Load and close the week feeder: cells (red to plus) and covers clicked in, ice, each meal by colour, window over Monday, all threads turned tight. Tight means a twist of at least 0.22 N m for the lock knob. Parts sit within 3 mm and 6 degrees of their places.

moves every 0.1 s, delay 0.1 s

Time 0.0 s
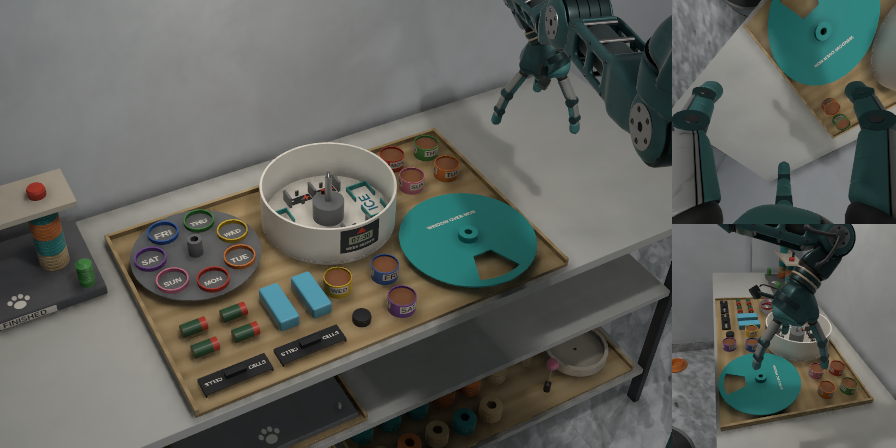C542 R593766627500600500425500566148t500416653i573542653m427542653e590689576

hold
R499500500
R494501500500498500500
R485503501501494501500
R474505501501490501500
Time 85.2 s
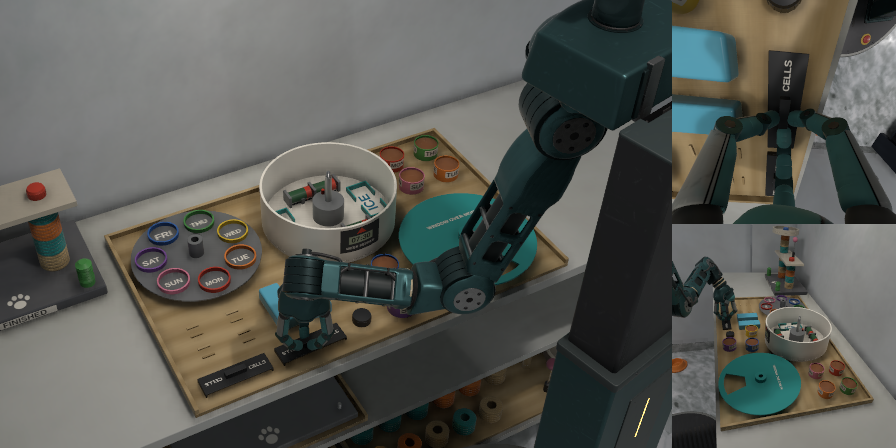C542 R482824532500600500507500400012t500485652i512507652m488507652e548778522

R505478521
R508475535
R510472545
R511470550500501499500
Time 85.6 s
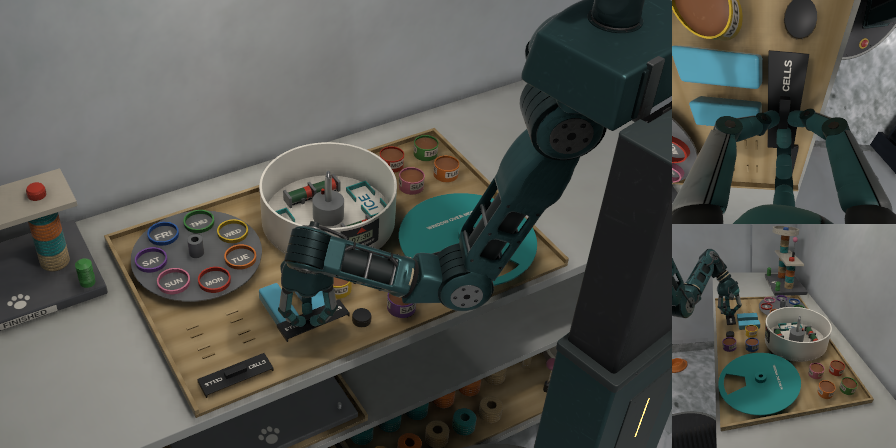C542 R484816541499600500507500400012t500485652i512507652m488507652e548778525

R511470551
R511470551
R512471551501501500500
R512478553
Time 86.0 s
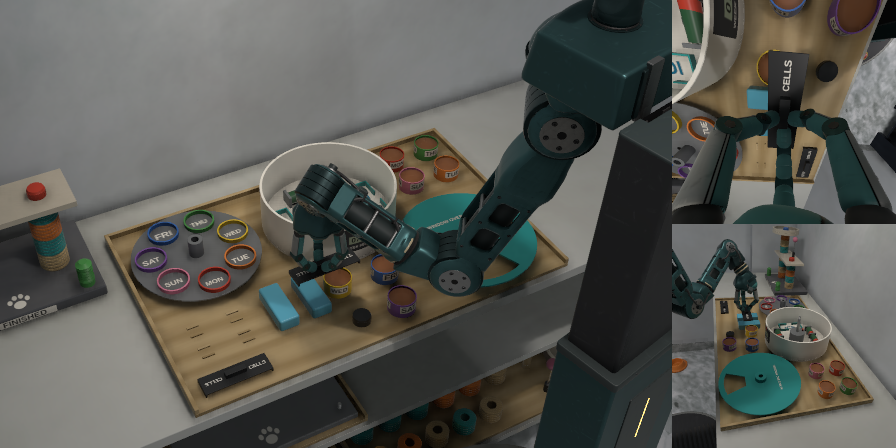C542 R489803563500600499506499400012t500485652i512507652m488507652e546777533

R512487556
R512495557500501500500
R513501556
R511507548501501500500
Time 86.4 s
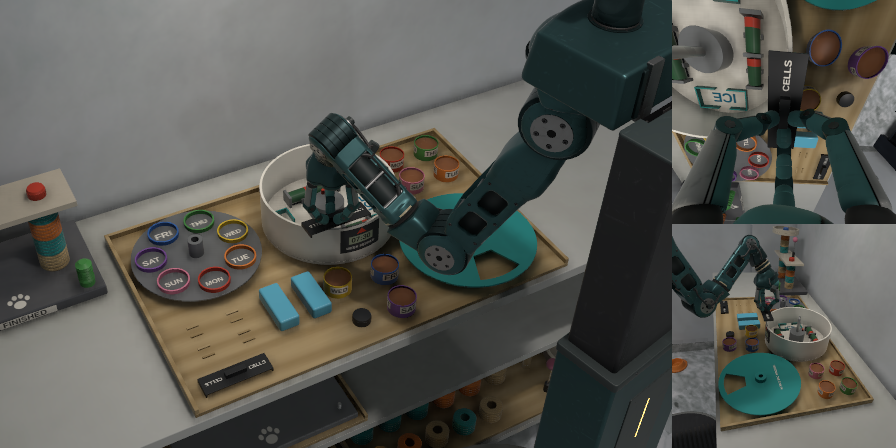C542 R495796587500600499504499400012t500485652i512507652m488507652e544775543

R508512536t500505498i494495497m506495497
R504524520i494495497m506495497
R502535507i494495497m505495497
R501533501i494495497m505495497
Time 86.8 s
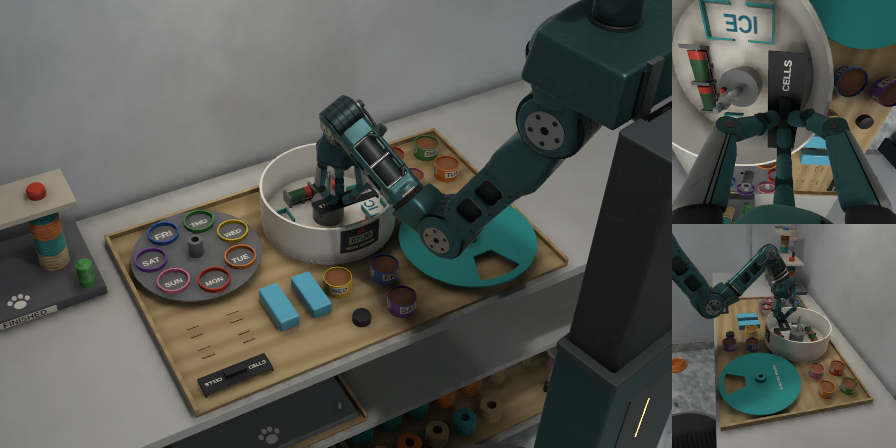C542 R499804604500600499504499400012t500485652i512507652m488507652e547774549

R500522499i494495497m505495497
R499512499i494495497m505495497
R499506500i494495497m505495497
R500502500i494495497m505495497
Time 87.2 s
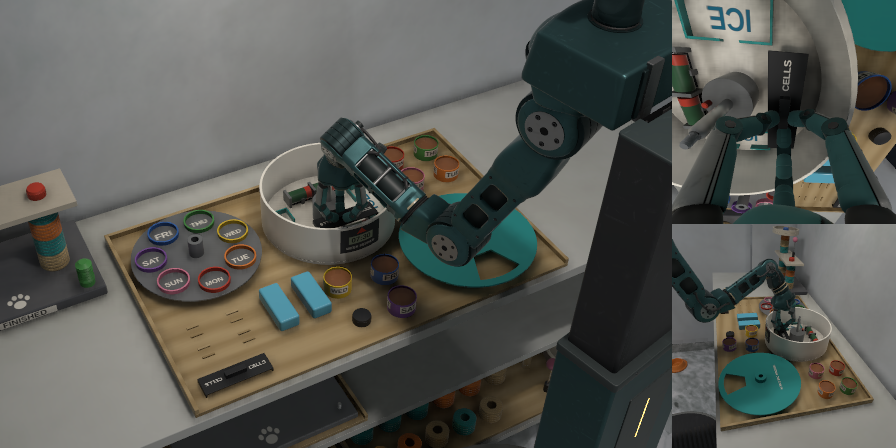C542 R499813603500600500503500400012t500485652i512507652m488507652e549775547

R501501500i494495497m505495497
Ri494495496m505495497
R500500500i494495496m505495497
Ri495495496m505495497
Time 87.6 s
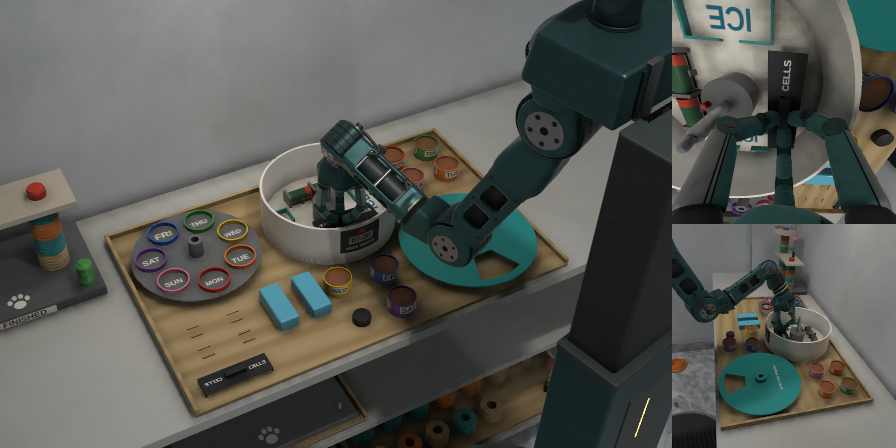C542 R499813604500600500504500400012t500485652i512507652m488507652e549776547

Ri495495497m505495497
R500501500t500506497i495495497m505495497
R500505499500500499500i495495497m505495497
R500509498499500498500i495495497m505495497
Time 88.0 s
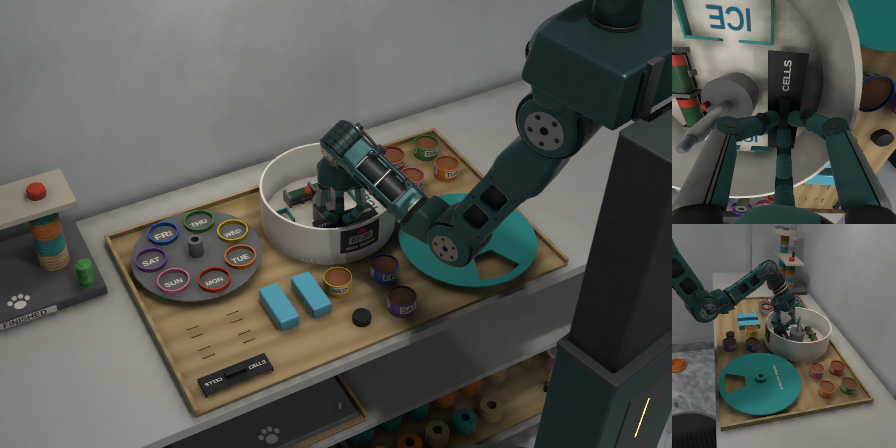C542 R499814604500600500504500400012t500485652i512507652m488507652e549776547

R499510498i495495497m505495497
R499508500i495495497m505495497
R500507500i495495497m505494497
R501506500i495495497m505494497
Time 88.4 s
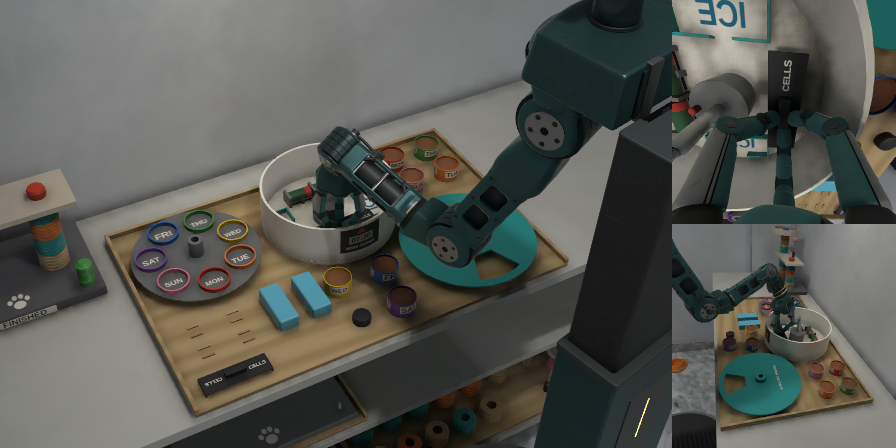C542 R498818603502600499504499400012t500485651i512507652m488507652e549776547

R501506500i495495497m505494497
R500506500i495495497m505495497
R500509500i495494497m504495497
R500512500500500499500t500505498i495494497m504495497
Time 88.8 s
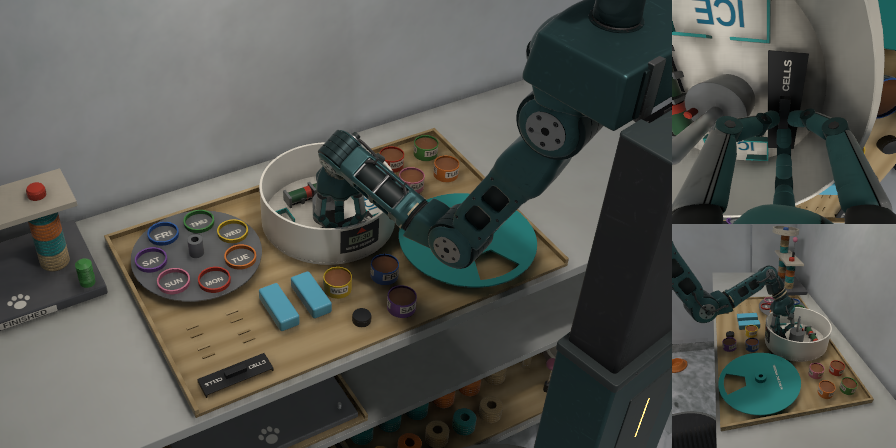C542 R498819603501600500504500400012t500485651i512507652m488507652e549776547

R500514500i493496497m507496497
R500515500
R500515500
R500515500
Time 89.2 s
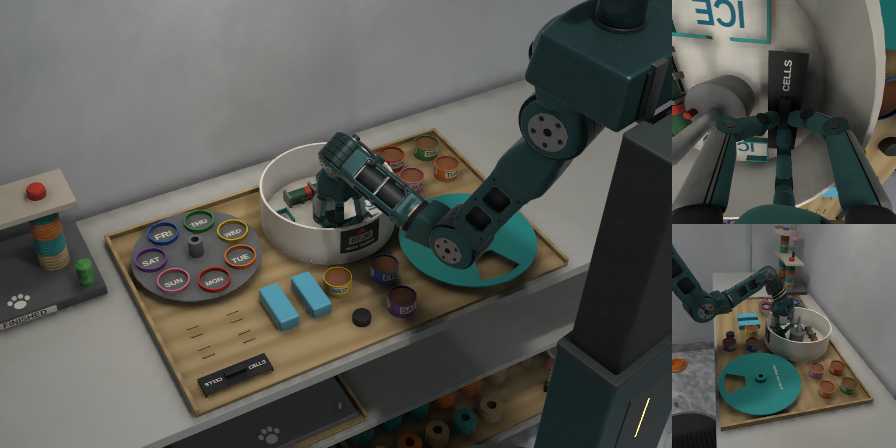C542 R499819603501600501504501400012t500486651i512507651m488507651e549776547

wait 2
R500509500t500502500i496498499m503498499
R500504500t500500501i499500500m501500500
R500501500t500499500i501501500m499500500
R500499499t500498500i502501500m498501500
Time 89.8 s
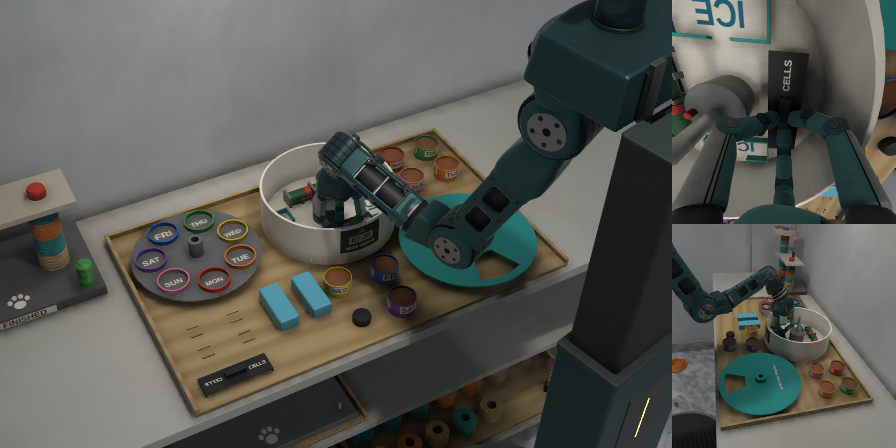C542 R499819603502600500504500400012t500486651i512507652m488507651e549776547

R500498499t500497500m498501500
R500496500t500497500i502501500m497501500
R500490500t500491500i508504500m492505500
R499482499i508505501m492505501
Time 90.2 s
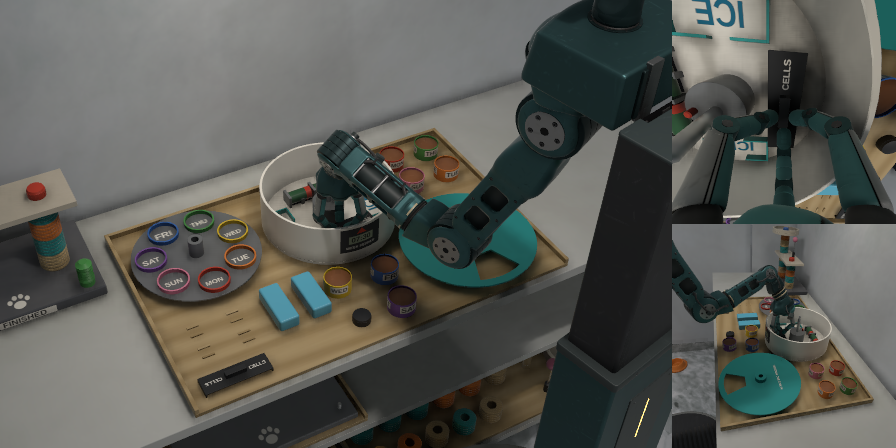C542 R498818603502600500504500400017t500482652i514508652m486508651e549776547

R496469492t500494501m493504501
R491461484
R483467470500501500500i502501500
R477480458t500499500
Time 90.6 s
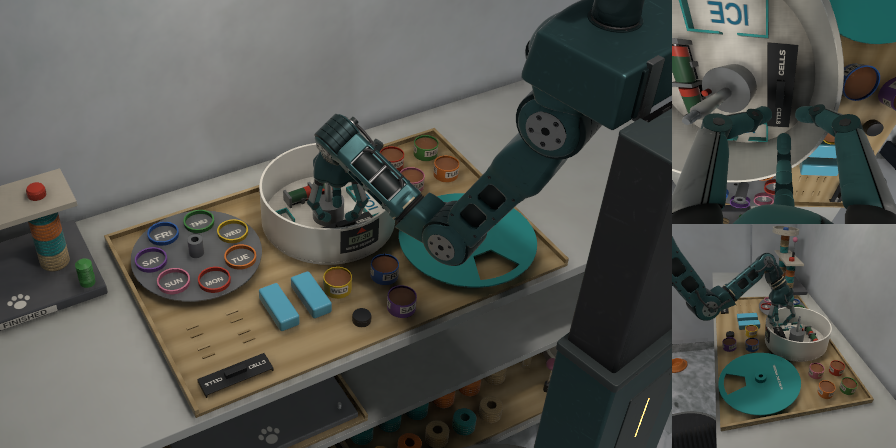C542 R497806600502600500504500400035t500474652i522513652m478513652e546774547

R473490450499501500500
R470497446499501500500
R470502445500501500500
R470504445500502500500
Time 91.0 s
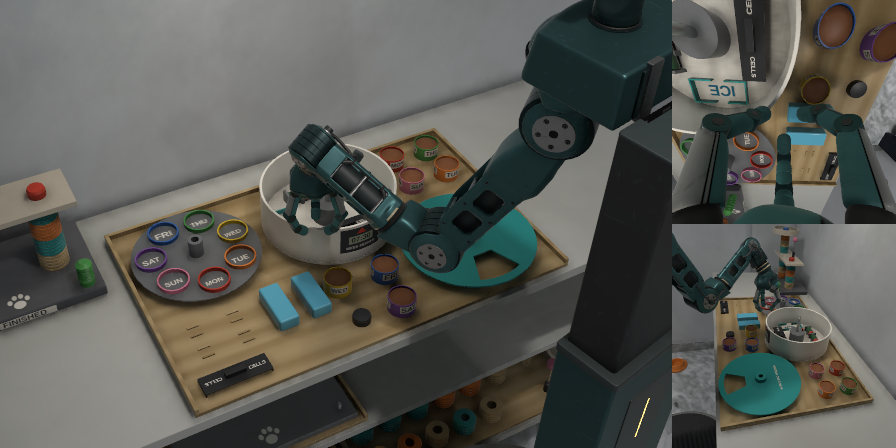C542 R483801576502600500502500400037t500473652i523513652m478513652e538773538

R470504445
R470504445499501501500
R470504446499501501500
R471504446
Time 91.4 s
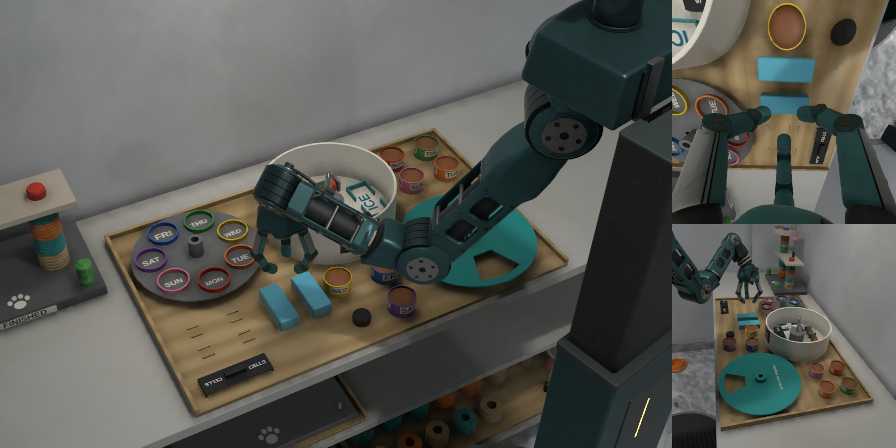C542 R472802555501600500500500400037t500473652i523513652m478513652e531770531

R470503445500501500500
R471503445500502501500
R472504447
R474504453499501501500
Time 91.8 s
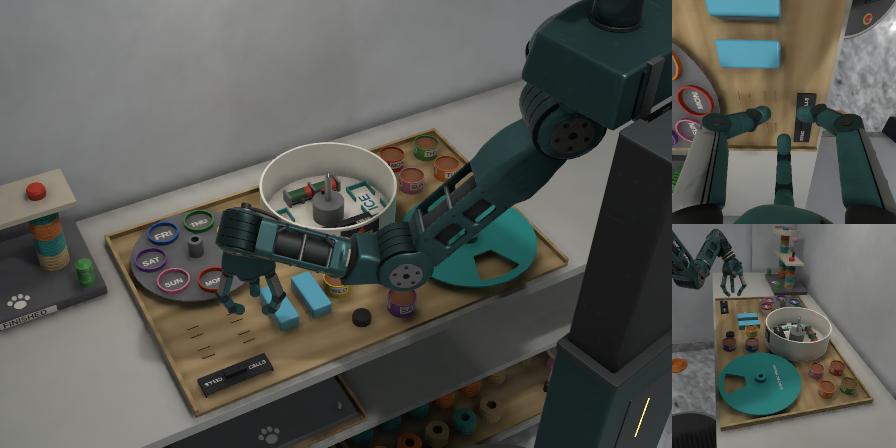C542 R457804528501600501497501400037t500473652i523513652m478513652e519760517

R480502465
R488501478
R495501490
hold
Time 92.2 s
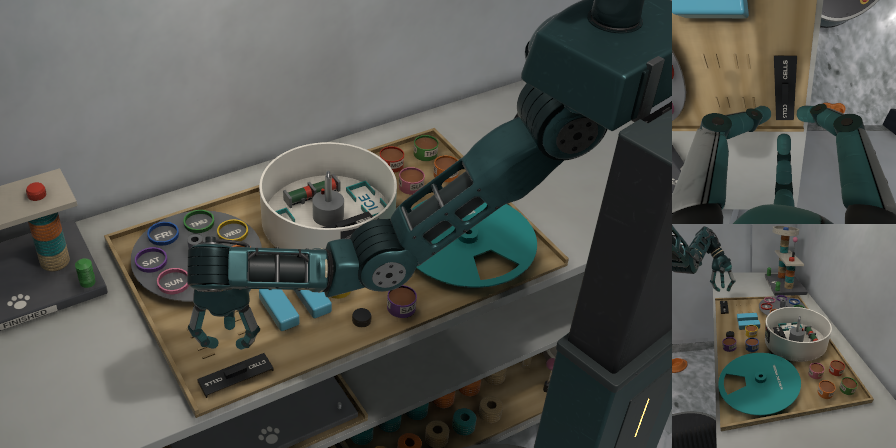C542 R450805515500600500497500400037t500473652i523513652m478513652e513753512

hold
hold
hold
R500505500e499504500
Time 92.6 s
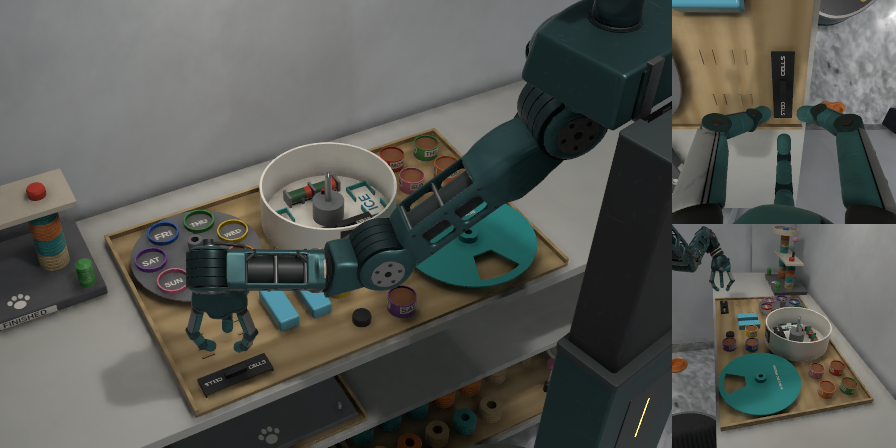C542 R449805515500600500497500400037t500473652i523513652m478513652e513753511

R500513500e499512500
R500520501e500519500
R500524501e500521500
R500523500e500520500
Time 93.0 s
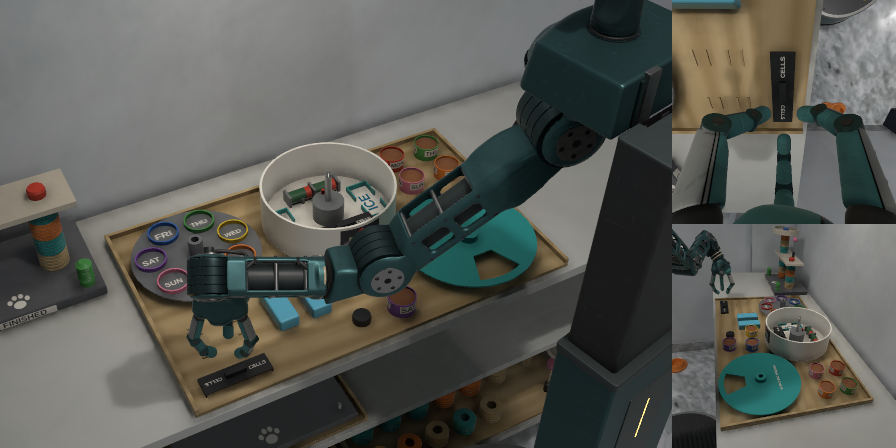C542 R449811515500600500497500400037t500473652i523513652m478513652e513760512

R500521500e500519500
R500516500e499518500
R501508500e499515500
Re499508500
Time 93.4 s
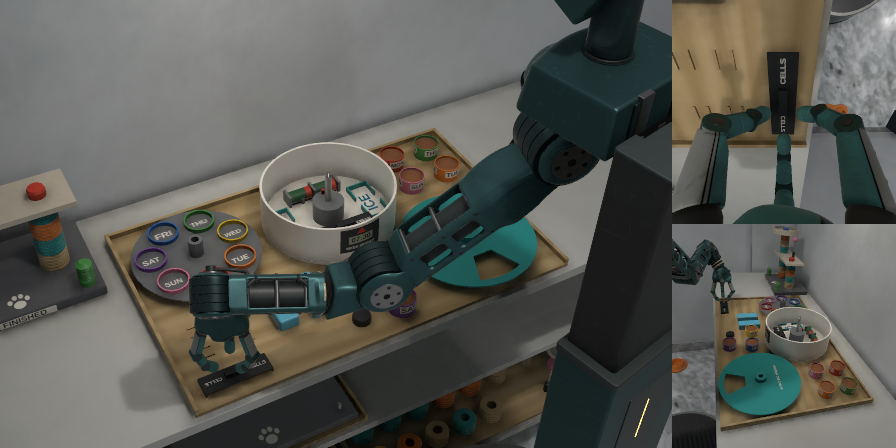C542 R449820515500600500497500400037t500473652i523513652m478513652e513768512

R500500500
hold
hold
R500511500500501500500t500502500i499499500m501499500
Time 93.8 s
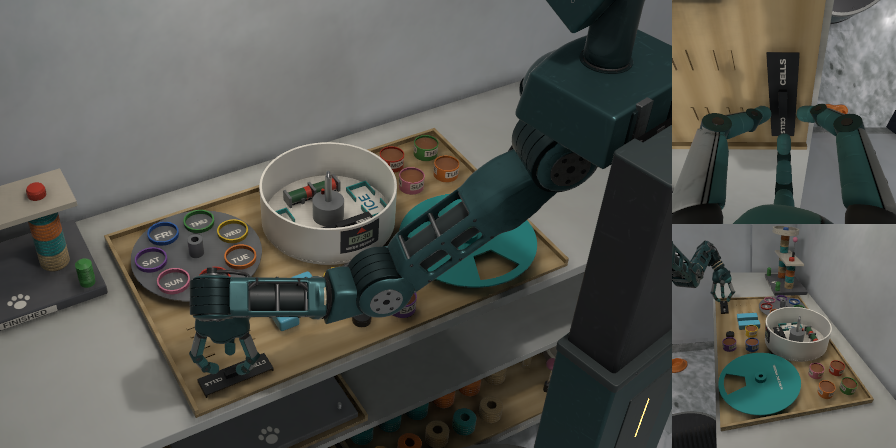C542 R449820515500600500497500400037t500473652i523513652m478513652e513768511

R500521501t500507500i494497500m506497500
R500518501t500512500i490494500m510494500
R500510500t500512500i490494500m510494500
Rt500502499i497498499m503498499
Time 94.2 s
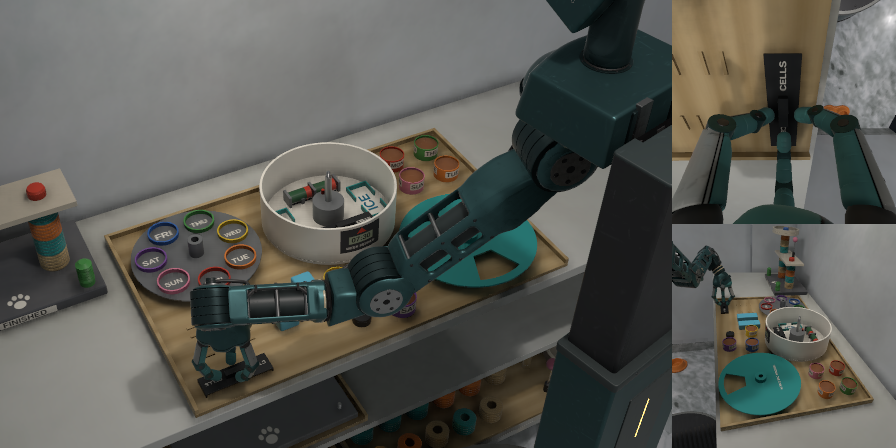C542 R449826515500600500496500400025t500480653i518511653m482510653e513768512

Rt500506497i492496496m508496496
hold
Rt500503500i496498499m504498499
Rt500503500i496498499m504498499
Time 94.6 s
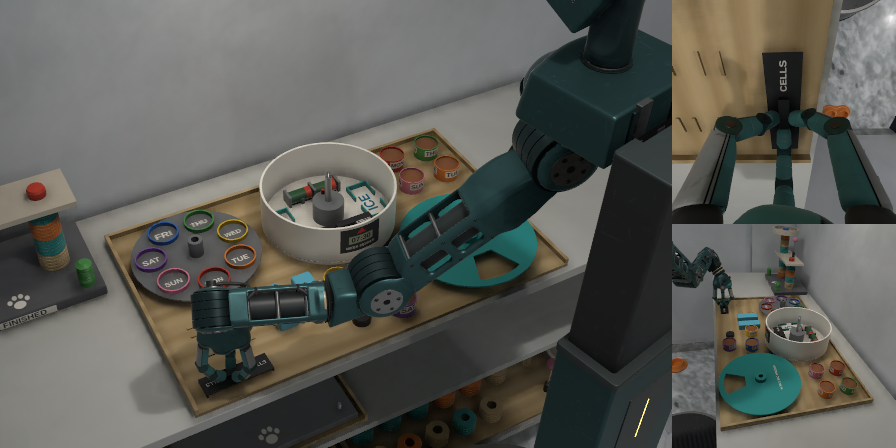C542 R449827515500600500496500400013t500486651i513507651m488507651e513768512

Rt500503499
Ri495497497
Rm505497497
hold
hold
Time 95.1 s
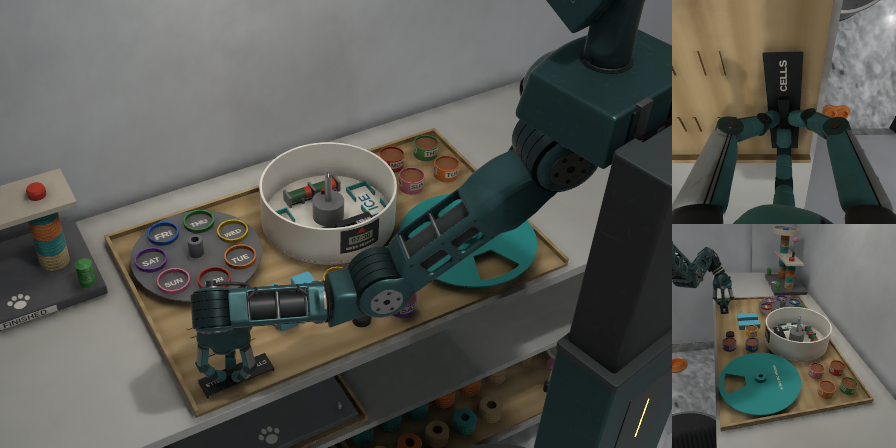C542 R449827515500600500496500400013t500486652i513507652m488507652e513768512

R500492501
R501484503
R503480513
R507480525500499500500
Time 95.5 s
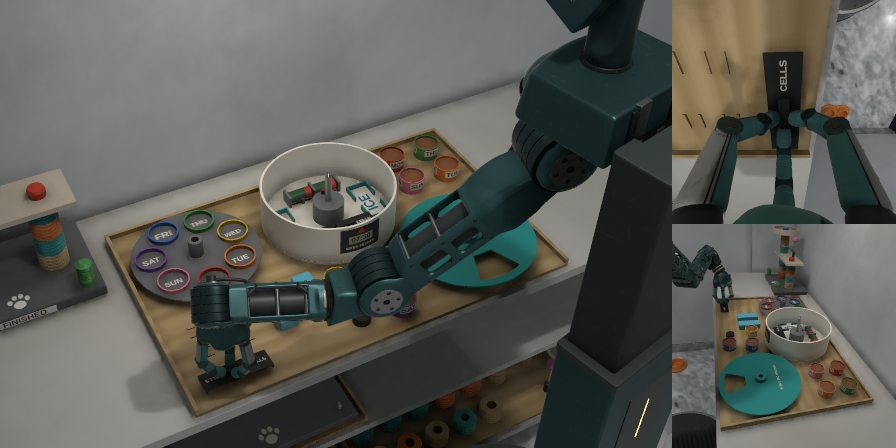C542 R449823515500600500496500400012t500486652i513507651m488507652e513768512

R510477540500498500500t500504498i496498498m503498498
R513475551500497499500
R514473557500497499500m502499499
R515474557500497500500i495497498m503498499
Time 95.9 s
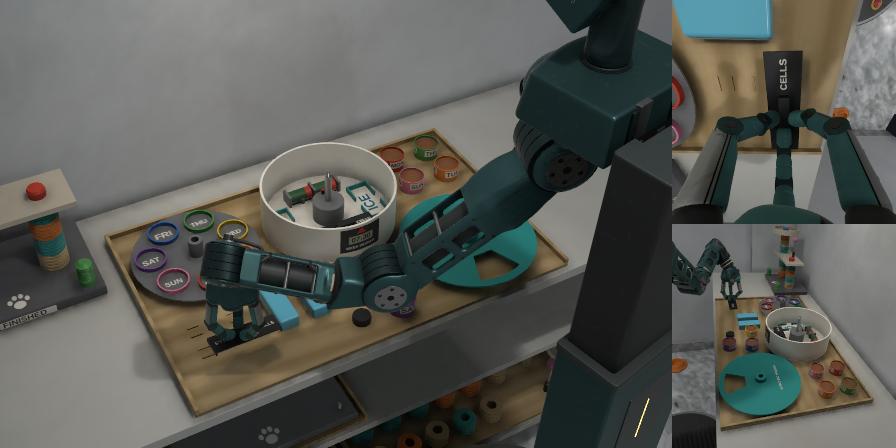C542 R454813531500600500499500400012t500486652i513507651m489506651e517773520

R515474556501497500500t500505497i494496497m504498498
R515474556501497500500i493496497m505497498
R514474557t500505498i495497497m503498498
R514476557500499499500t500504499i496497498m502499499
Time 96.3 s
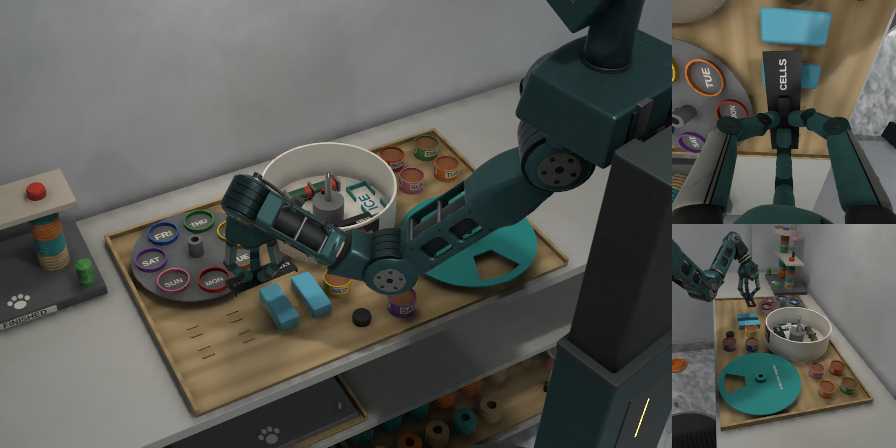C542 R461800559500600500503500400011t500486651i512507651m489506651e519775535

R514478558i496497498
R515480559501501500500i496497498
R515482560501503500500i496497498
R516485560500504500500
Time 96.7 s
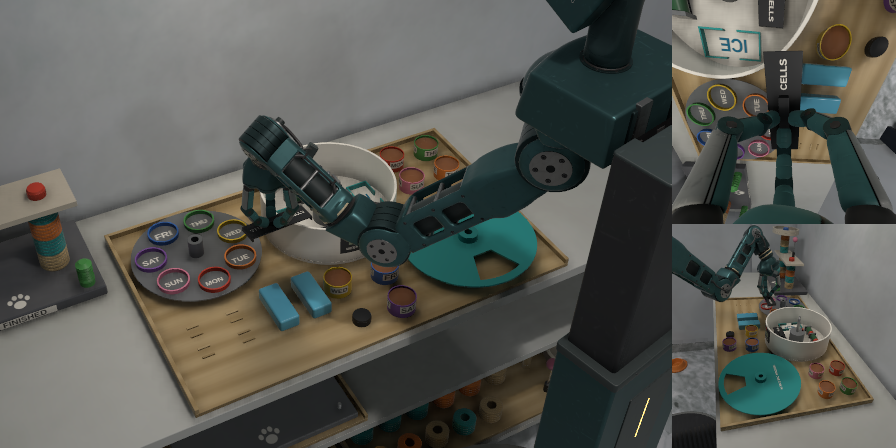C542 R467792581500600500503500400012t500486652i513507651m489506651e519772546

R516487561500504500500
R515490559501504500500
R513497553501503500500
R512506545t500505498i495496498m503499499
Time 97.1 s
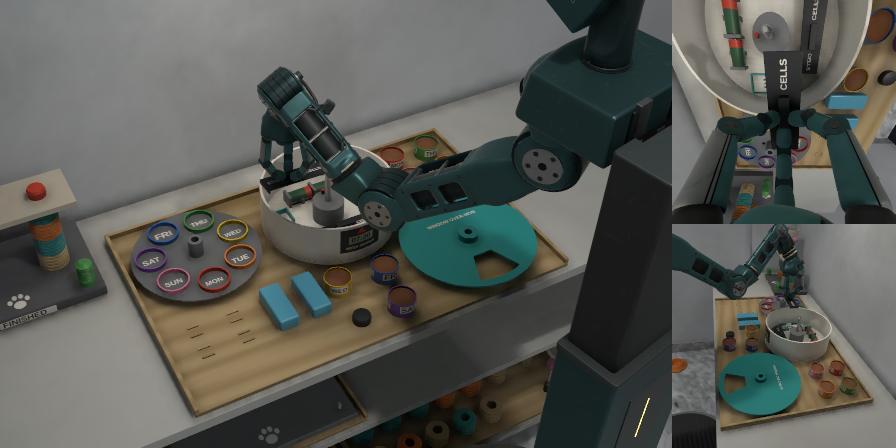C542 R475786611501600500497500400012t500486652i513507651m489506651e520764564

R511523540t500506497i494495497m504498498
R510538538i494495497
R509547535i494495496
R507547529i494495496
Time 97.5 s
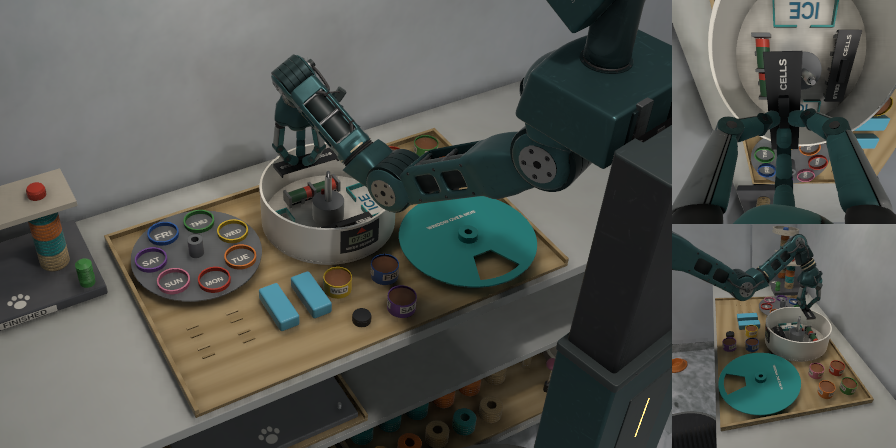C542 R480798628501600499496500400011t500486652i512507652m489506651e526764571

R505537520i494495496m504498498
R503524512i494495497
R501513505
R500506501
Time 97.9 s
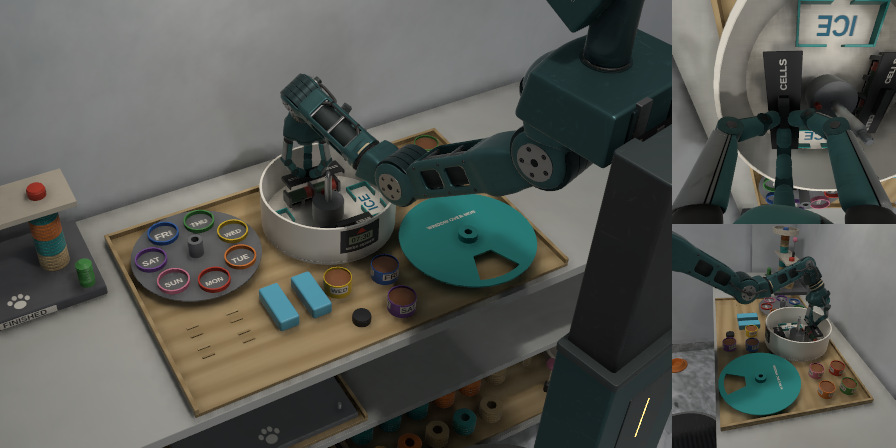C542 R482812636501600500496500400011t500486652i512507651m489506651e528764573

R500503500i494495496
Ri494495496
Ri494495496
Ri494495497
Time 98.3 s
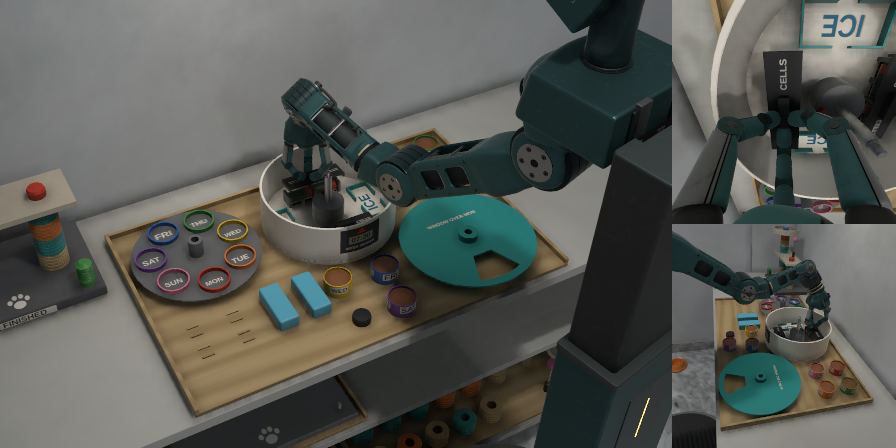C542 R482813637500600500496500400011t500486652i512507651m489506651e528764573

Ri494495497
Ri494495497
R500501499500501500500i494495497m504498499
R498505499502502499500i494495497m504499499
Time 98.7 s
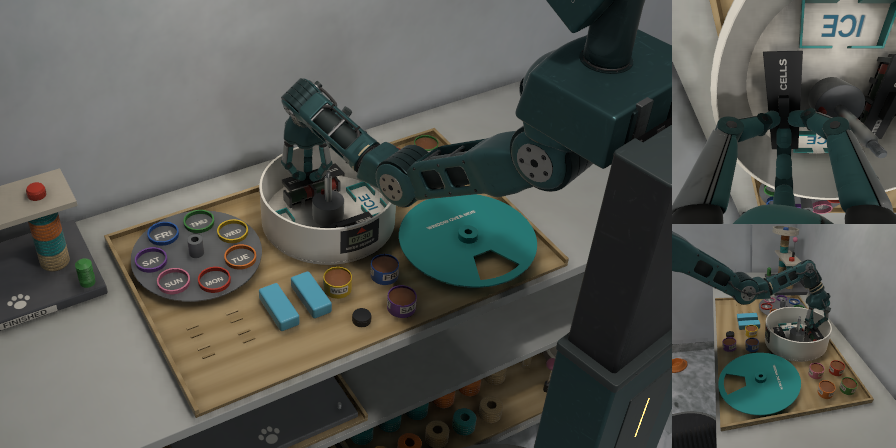C542 R482813636500600500496500400011t500486652i512507651m489506651e528764573

R497510499504502497500i494495497
R497510499i495495497m502499499
R498509499t500504498i496496498m501500500
R500507500i496496498
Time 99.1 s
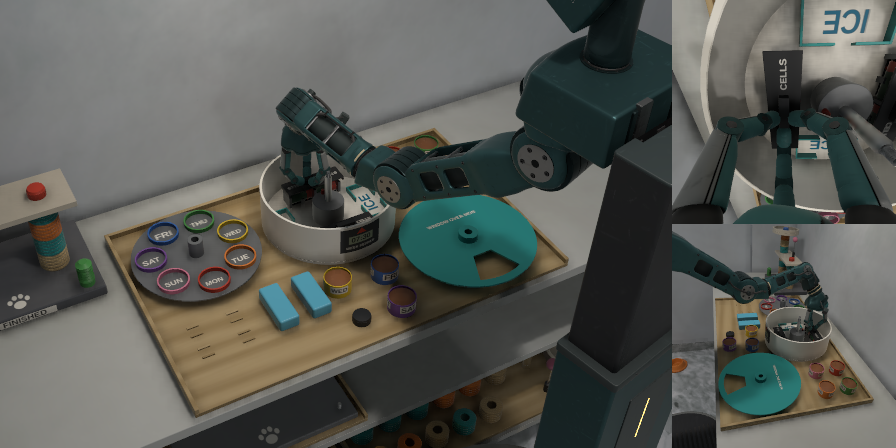C542 R481816636503600503494504400011t500486652i512507652m489506651e526764572

R501505500i496496498m501500499
R501506500i496496497m502500499
R500507500i496496497m502500499
R500508500i496496498
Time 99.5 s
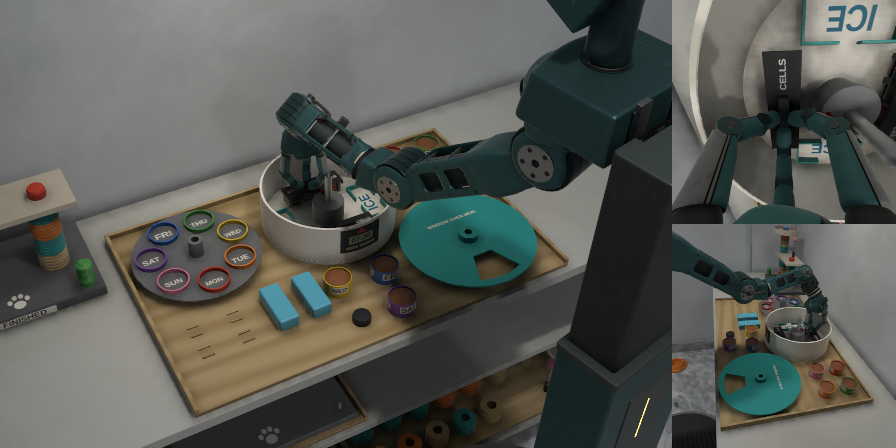C542 R481819636503600504494504400012t500486652i512507652m489507651e526764572

R500511500t500506497i495495497m503499499
R501513500i495495497m504499499
R501515500i494495497m504499499
Rt500505498m505497497
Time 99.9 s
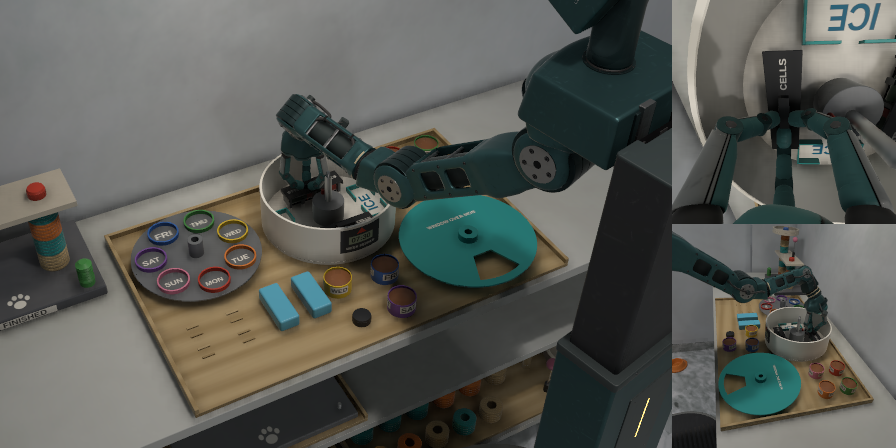C542 R481819636502600505494505400011t500486651i513507651m489506651e526764572

Rm505497498
hold
hold
R501509499t500502499i497498499m503499499
R501503499t500501500i499500500m501500500
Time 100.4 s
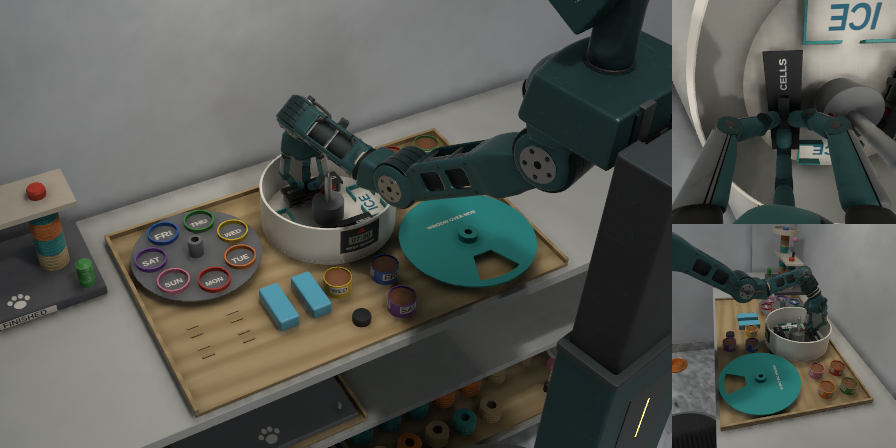C542 R481819636502600505494505400011t500486651i512507651m489506650e526764572

R501500499t500499500i501501500m499501500
R501498499t500498500i502501500m498501500
R501497500t500497500i502501500m498501500
R501495500t500497500i502501500m497501500
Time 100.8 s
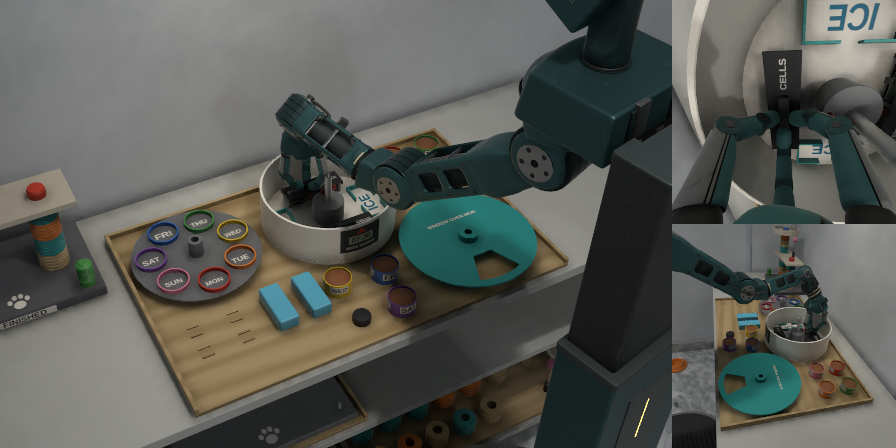C542 R481819636503600504494504400015t500484652i514508651m488507651e526764572

R500489500t500490500i508505501m491505501
R500481499t500485500i513508501m486508501
R499466498t500482500i517510501m483510501
R499456494t500482501i518510501m482510501
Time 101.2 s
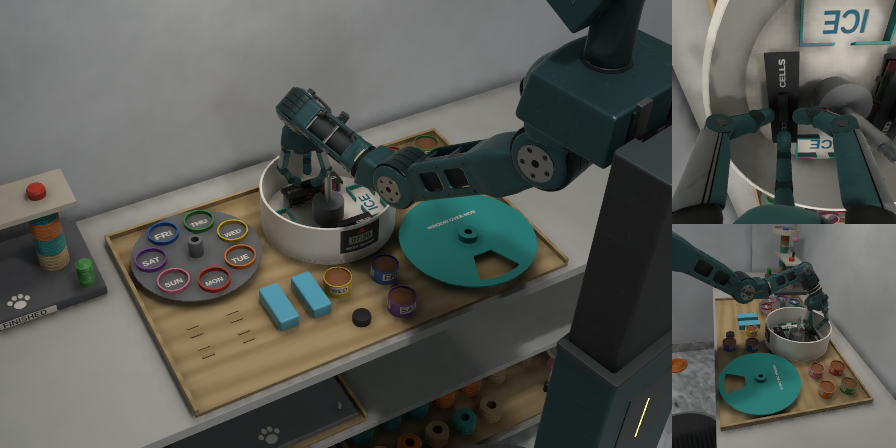C542 R481814636503600504494504400032t500475652i521512652m480511651e526764572

R497461484t500482501i518510501m482510501
R494473473t500482500i517510500m483510500
R491486458499500500500t500482500i517510500m483510500
R488495446t500482500i517510500m483510500
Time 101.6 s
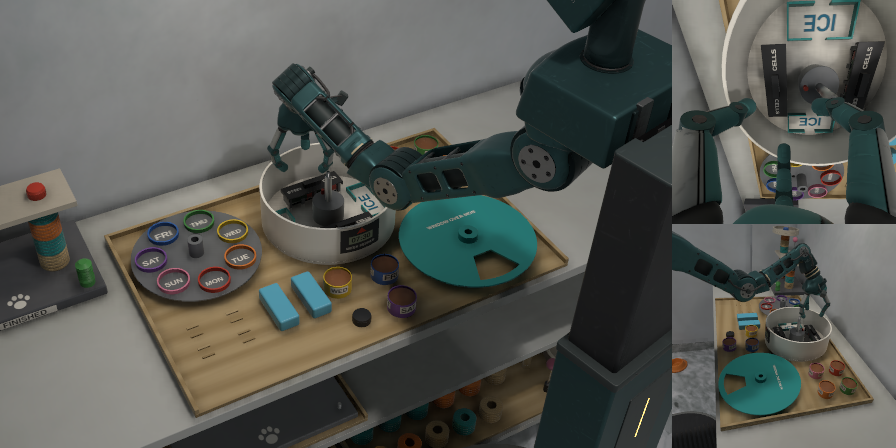C542 R479797627502600504494504400085t500449653i544526653m457525652e524766567

R487501440499500500500t500482500i516510500m483510500
R487503438499500500500i510506500
R487504437498500500500
R487505438498499501500
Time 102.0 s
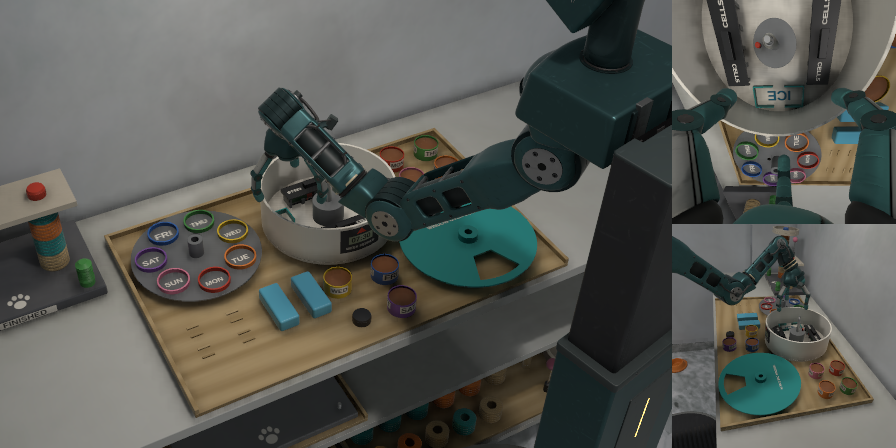C542 R473798601502600503494503400126t500429653i562536653m439535653e522773553

R487509439
R488513440
R488519441498500500500
R488525444
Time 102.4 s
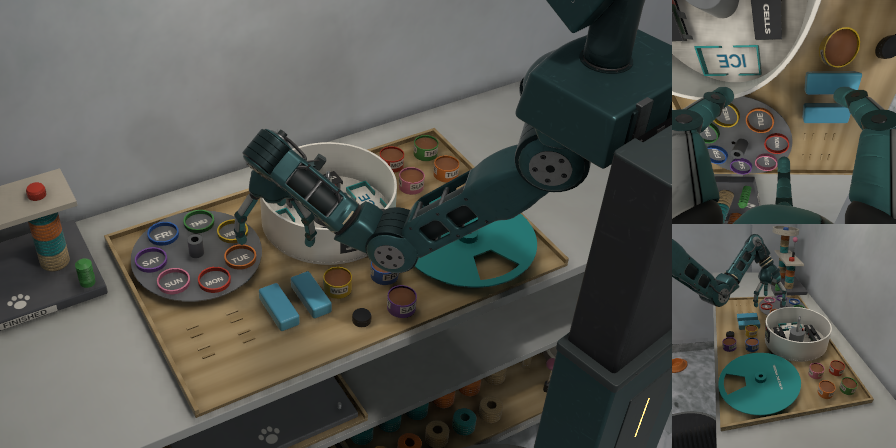C542 R468801578501600502495502400128t500428653i562536653m438536653e522776542

R489529449
R491530456499499501500
R494526471
R497519486
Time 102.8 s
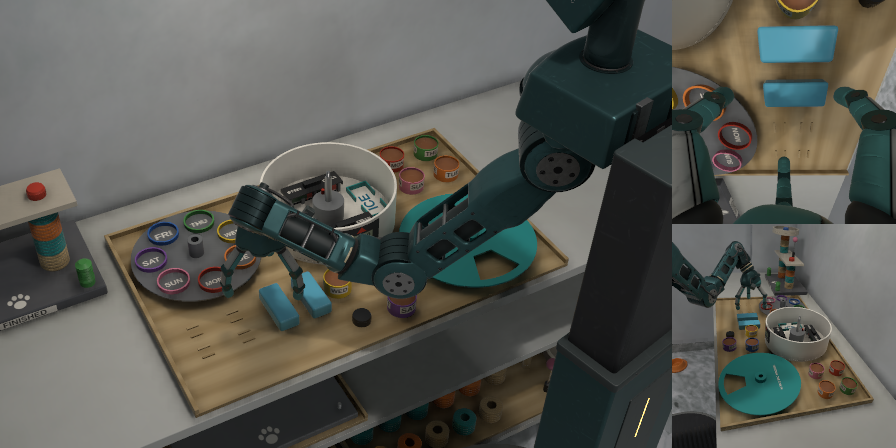C542 R463814554500600501496501400128t500428653i562536653m438536653e524780530

R499512495
R499506499
R500502500
R500501500
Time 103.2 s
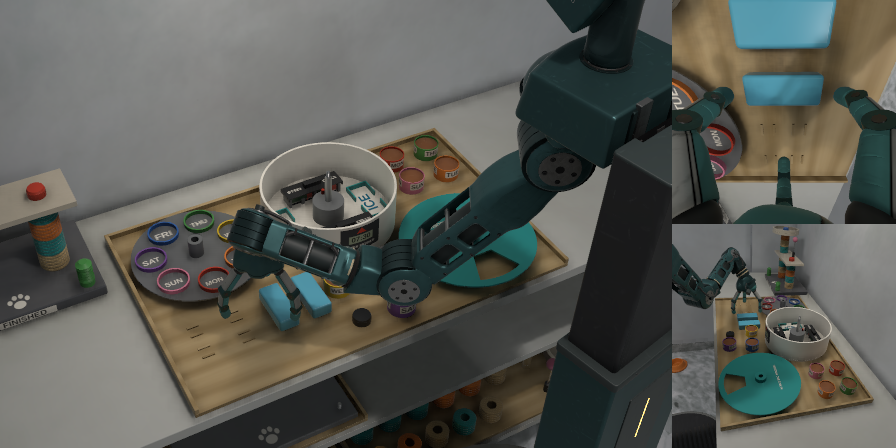C542 R462819551500600500496500400128t500428653i562536653m438536653e525780529

hold
hold
hold
R500506501
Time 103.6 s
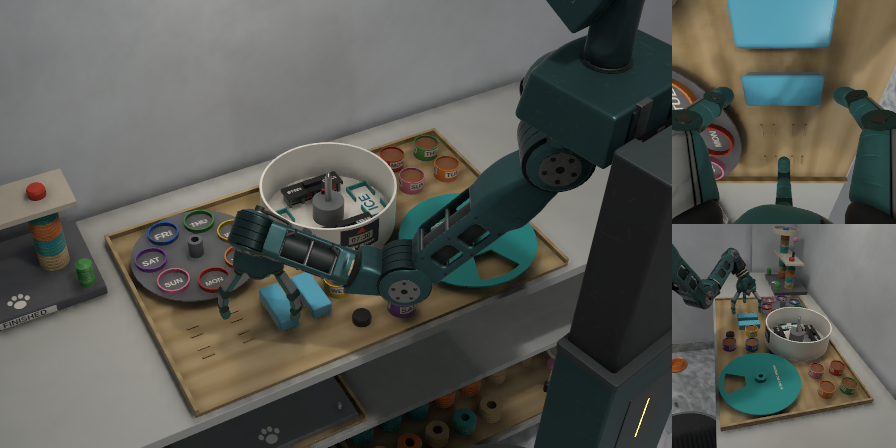C542 R462819551500600500496500400128t500428653i562536653m438536653e525780529

R500512500
R500514500
R500512500
R500509500
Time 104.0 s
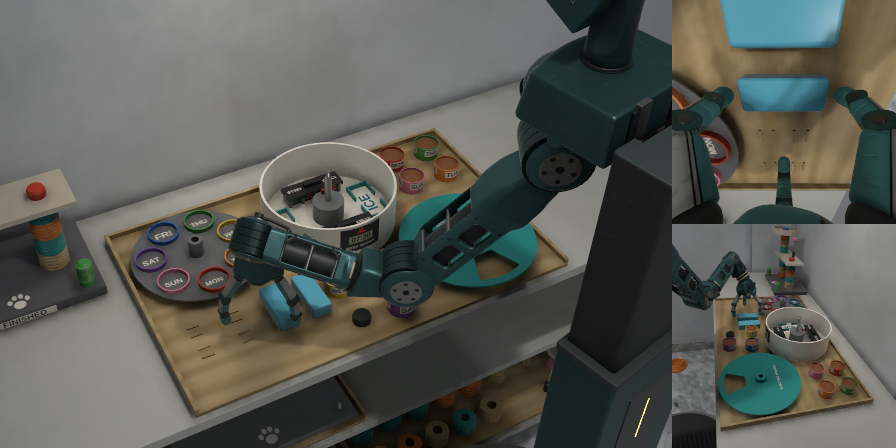C542 R462825551500600500496500400128t500428653i562536653m438536653e526781529

R500505500
hold
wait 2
Rt500509501i489494502m512493502
hold
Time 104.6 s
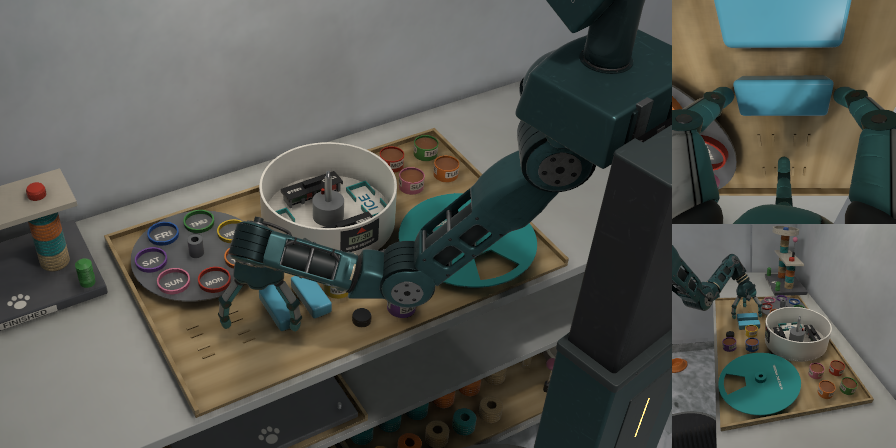C542 R462826551500600500496500400128t500428653i562536653m438536653e526781529

Rt500509501i491495501m512493502
Rt500508500i492496500m512493500
Ri491495500m512493500
Rm512493499
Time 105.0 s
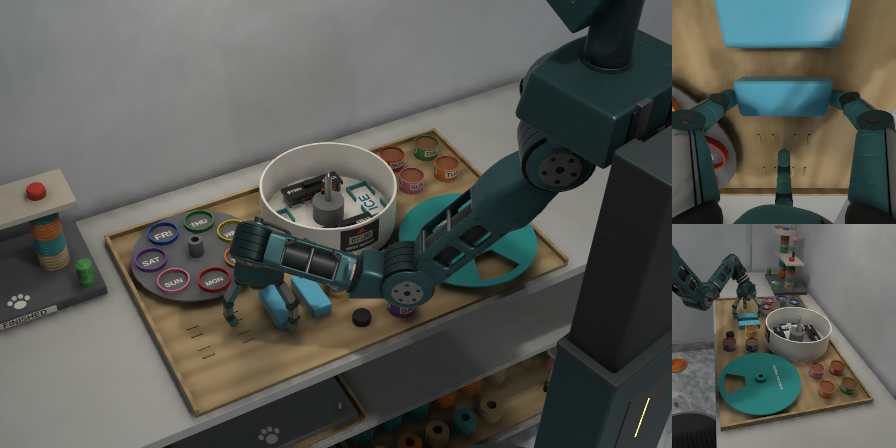C542 R462826551500600500496500400106t500435653i556532654m454527654e526781529

Rm512493499
Rm512493498
Rm512493498
Rm512493497
